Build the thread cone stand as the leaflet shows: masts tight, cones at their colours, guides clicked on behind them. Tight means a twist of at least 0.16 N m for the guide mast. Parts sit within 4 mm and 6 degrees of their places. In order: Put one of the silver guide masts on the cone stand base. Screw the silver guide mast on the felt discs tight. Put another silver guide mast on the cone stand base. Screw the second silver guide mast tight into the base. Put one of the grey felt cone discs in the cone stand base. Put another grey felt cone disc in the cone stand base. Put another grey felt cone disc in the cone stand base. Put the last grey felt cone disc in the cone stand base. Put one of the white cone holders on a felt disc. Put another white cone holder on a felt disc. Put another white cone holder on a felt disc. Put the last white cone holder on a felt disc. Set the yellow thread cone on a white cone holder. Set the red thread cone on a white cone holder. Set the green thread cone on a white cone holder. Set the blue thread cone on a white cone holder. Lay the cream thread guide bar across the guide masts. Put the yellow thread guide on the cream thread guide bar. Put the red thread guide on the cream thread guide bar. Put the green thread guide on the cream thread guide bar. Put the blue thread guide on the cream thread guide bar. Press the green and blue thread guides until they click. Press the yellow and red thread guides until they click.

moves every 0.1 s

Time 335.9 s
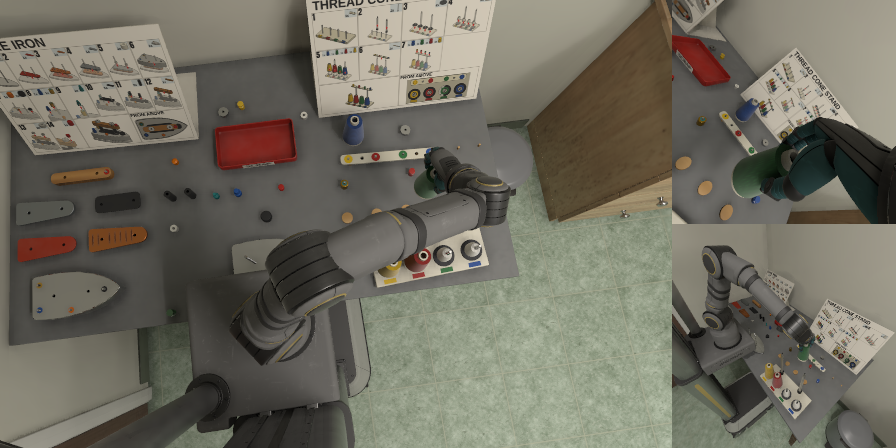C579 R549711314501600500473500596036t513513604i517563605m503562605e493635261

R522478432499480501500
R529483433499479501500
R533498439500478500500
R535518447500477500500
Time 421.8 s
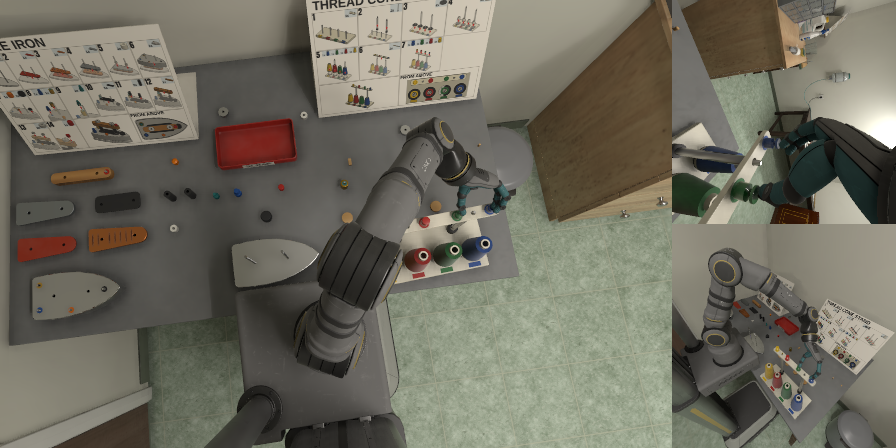C579 R572716302514582444599495516051t511508604i517571605m504571605e508635264

R500508500
R500509500t503500500
R500510500t505500501
R500510500i502498500
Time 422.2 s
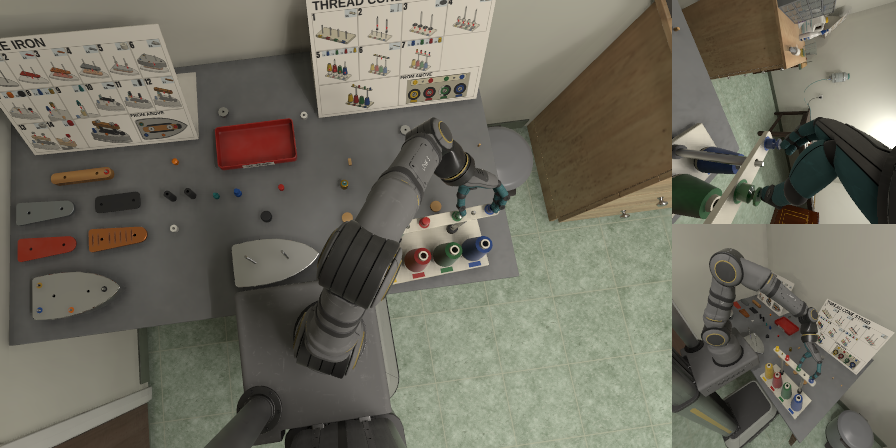C579 R572717302514582445598494516051t508508604i516572605m504571605e508635264

R500511499t508499501
R500512499t509499501i503499501
Rt511499501
R500513499t512499501
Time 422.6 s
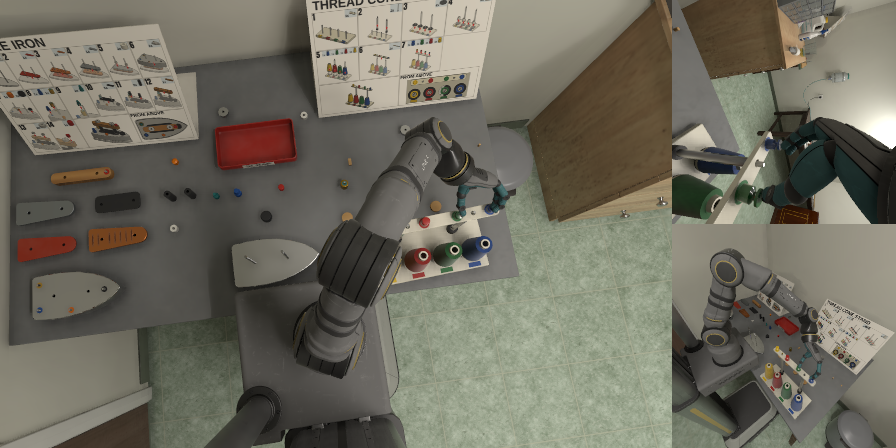C579 R572717302514582444598494516051t507508604i515572605m504571605e508635265

Rt513499501i504498501
Rt515499501i505498501
Rt516499501
Rt517499501i506498501
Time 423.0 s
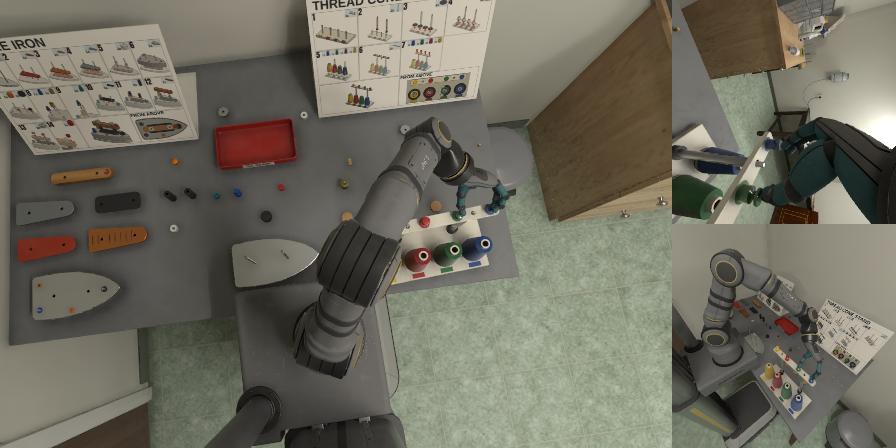C579 R572717302514582444598494516050t508508604i515572605m504571605e508635265

R501513498t517499500
Rt518498500
Rt518498500i506497500
Rt519499500i507497500
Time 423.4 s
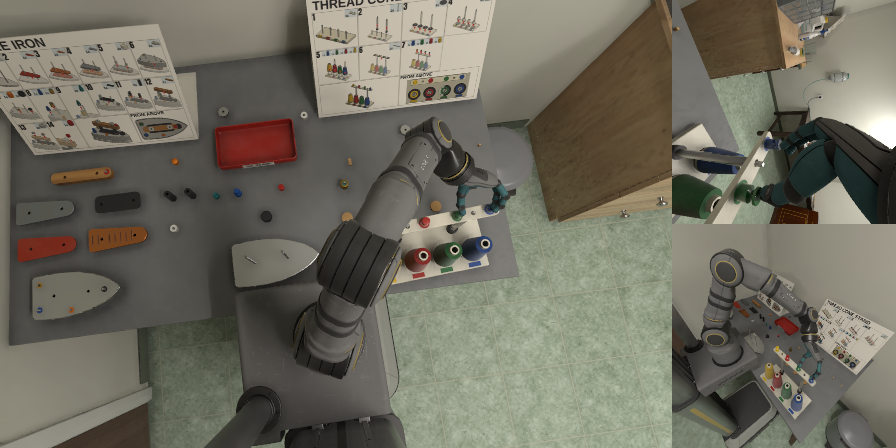C579 R572717302514582444598494516051t509508604i516571605m504571605e508635265

R500512499t519499500
R500501499t519499500i507497500
R498488499t519499500
R483481496t518499499
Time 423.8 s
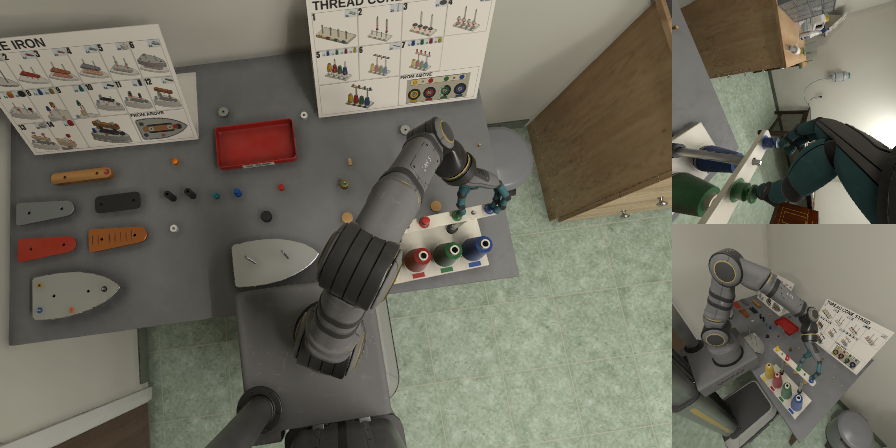C579 R572716302513582444599495516051t513507604i519571605m504571605e508635264

R464479493t514500499i501499500
R446483489t499500500i497502500
R437490487t490500501i496502500
R435496487499500500500t488500501i496502500
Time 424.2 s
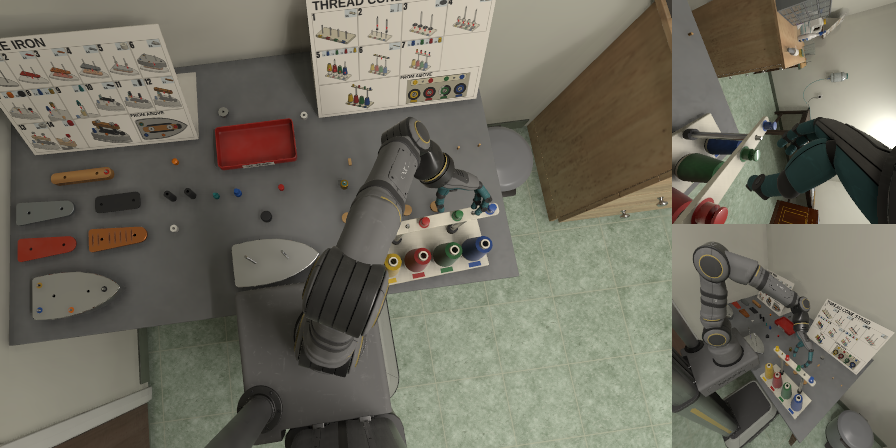C579 R558710299514582445598494517051t524507604i520570605m504571605e503631254

R437500488t489501500
R448506490t493501500
R461511493
R476511496t498500500
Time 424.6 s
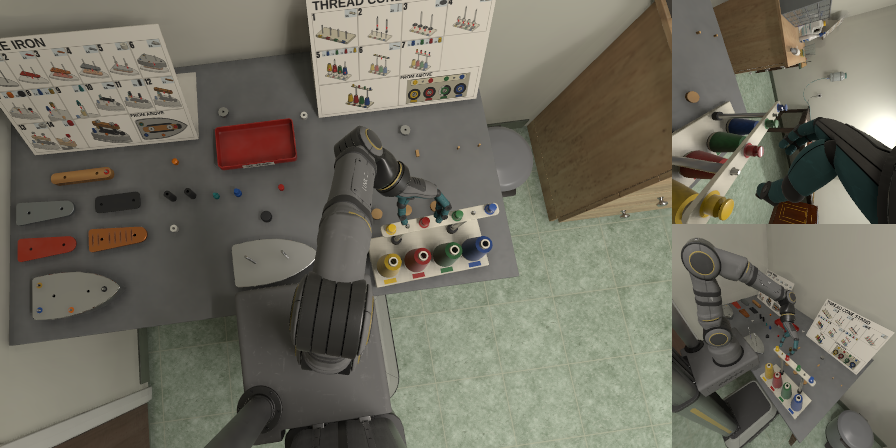C579 R540711295514582444598494517051t514507605i518571605m504571605e500630249

hold
hold
hold
hold
hold
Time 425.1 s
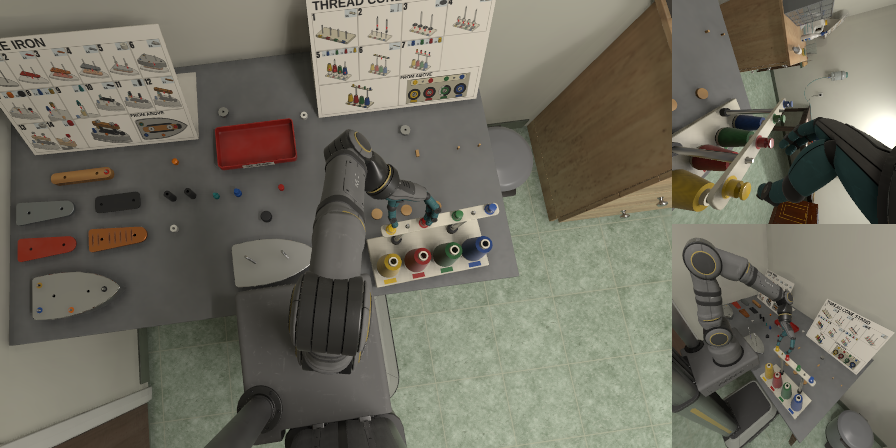C579 R537713294514582444598495517051t513507605i518571605m504571605e500630249

hold
hold
R501501501
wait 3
R500504500
R500508500
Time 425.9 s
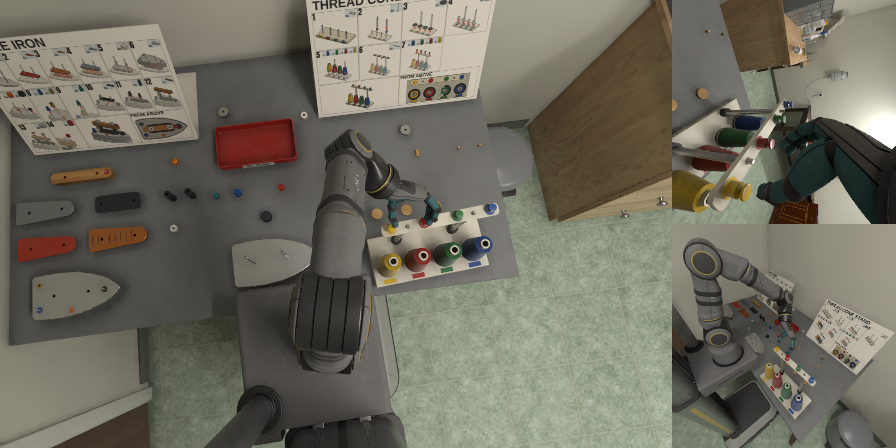C579 R537713294514582444598495517051t513507605i518571605m504571605e500630250

R500509500
R501508500501500500500
R501507501
R501507500
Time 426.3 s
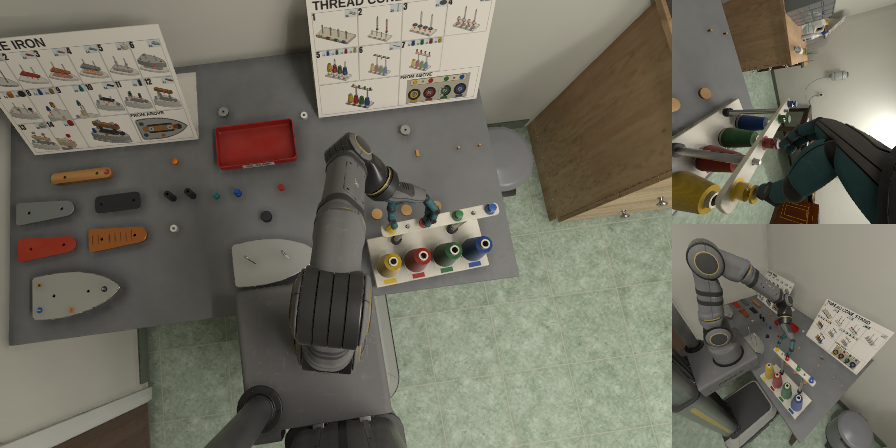C579 R538716294514582444598495517051t512507605i518571605m504571605e500630251

R500507500
R500508500
R500509500t503500500
R500510500t505500500
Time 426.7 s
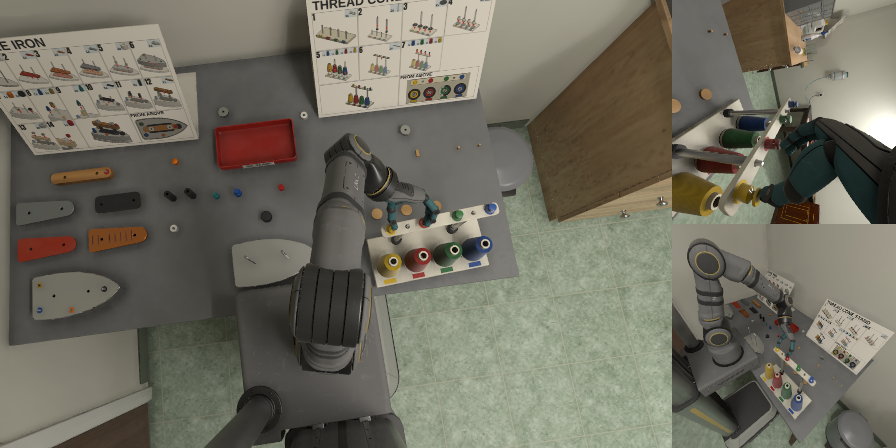C579 R537717294514582445598494517051t508507604i516572605m504571605e500630252

R501511499
R501512499t508500501i502499501
R501512498t509500501
R501512498t510500501
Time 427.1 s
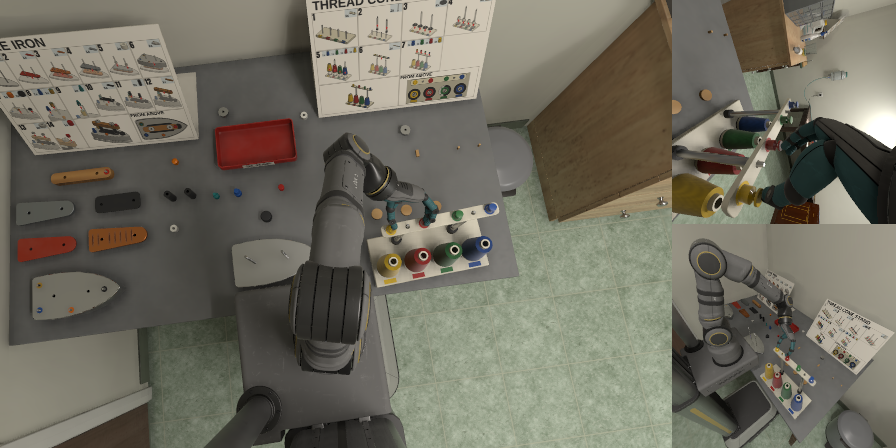C579 R537717295515582445598494516051t507508604i514571605m504571605e500630253

Rt512500501i504499501
R501513497t513500501i505499501
Rt514500501i506499501
Rt515500501i506498501
Rt516500501i507498501
Rt517499501
Rt518499501
Rt519499500i507497500
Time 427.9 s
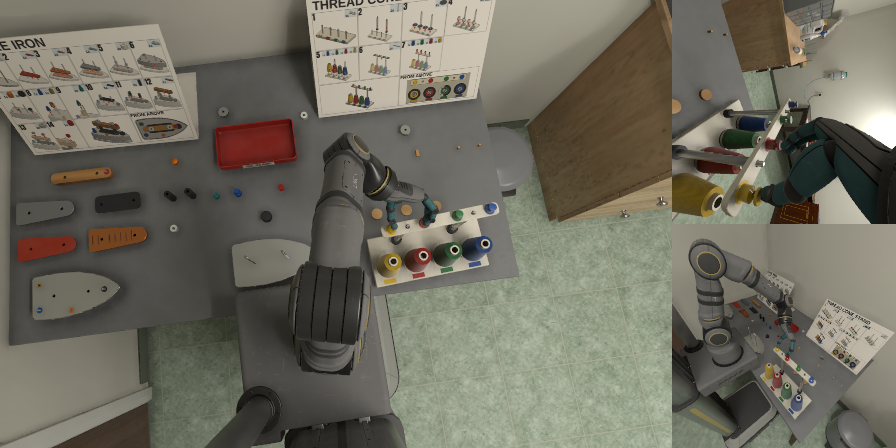C579 R537717295515582445598494516051t508508604i515572605m504571605e500631253

R501505498t520499500
R501491498i508497501
R499472495t520493500i509504501m500506500
R496453489t517489499i507509501m500509500
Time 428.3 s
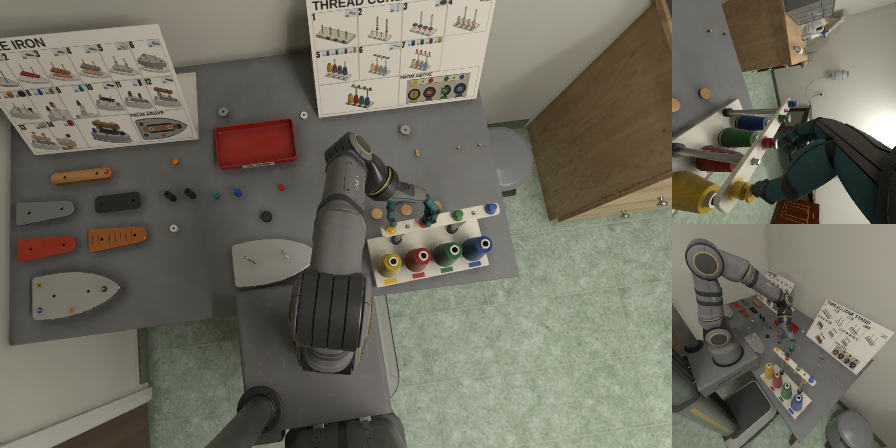C579 R537714294514582444599495516053t523506605i522571606m504573605e500630250

R493439483t503489499i499510500
R490435480t491495500i496506499
R490441481t488499501i494502499
R490449484t489501500i495500499
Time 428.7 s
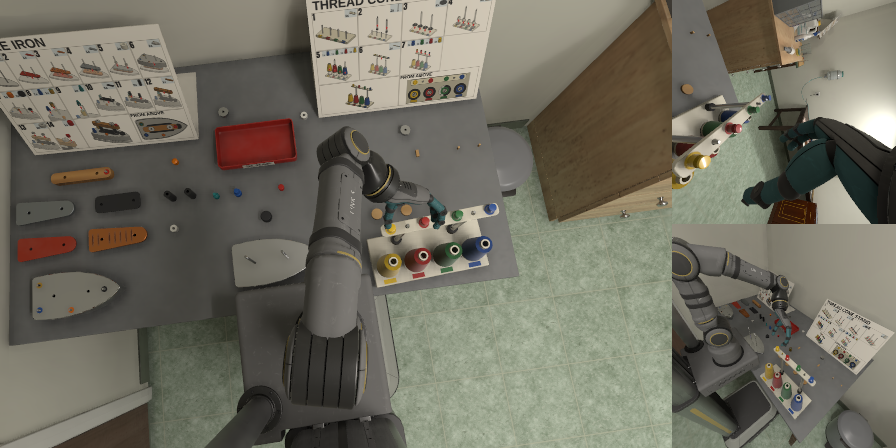C579 R535695288514583445598495517071t521496604i521581606m504580605e498629234

R493462489t492502500i497500500
R496478494t495501500
hold
hold
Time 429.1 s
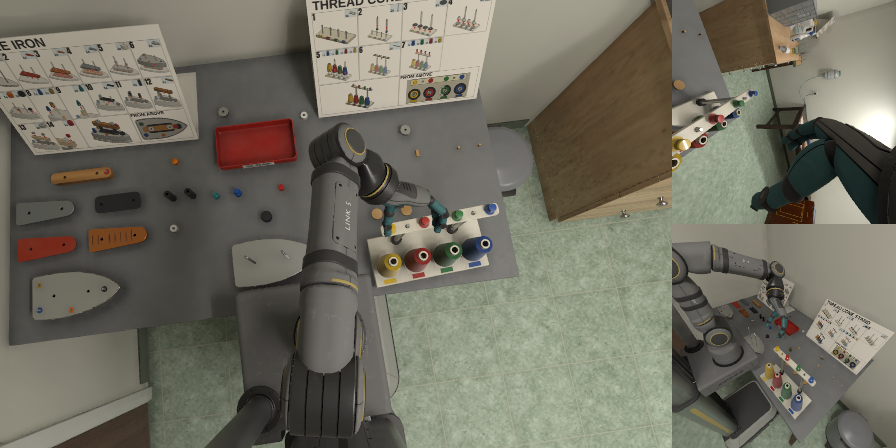C579 R533685285514582445598495517070t513498605i518581605m504580605e498630228

R500499501
hold
hold
hold
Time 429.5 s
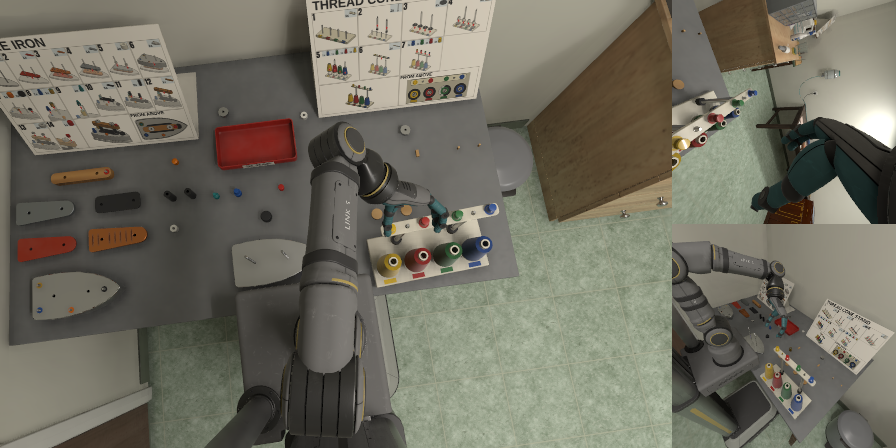C579 R533685285514582445598495517070t513498605i518581605m504580605e498630228

hold
hold
hold
hold
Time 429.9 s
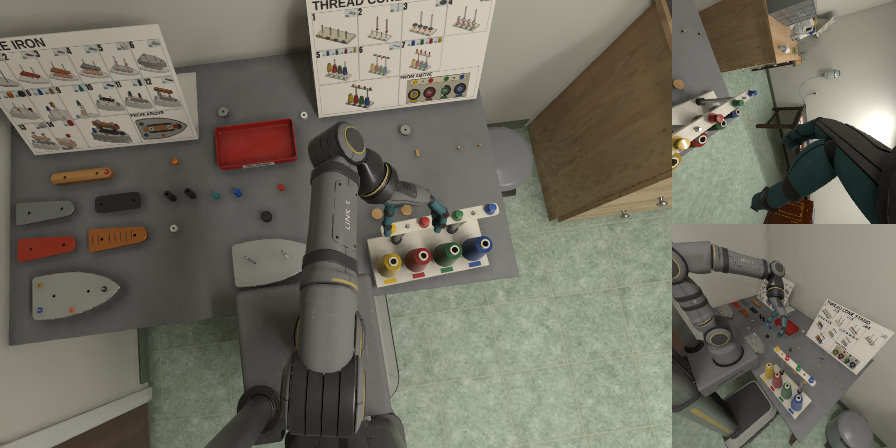C579 R533685285514582445598495517070t513498605i518581605m504580605e498630228

done
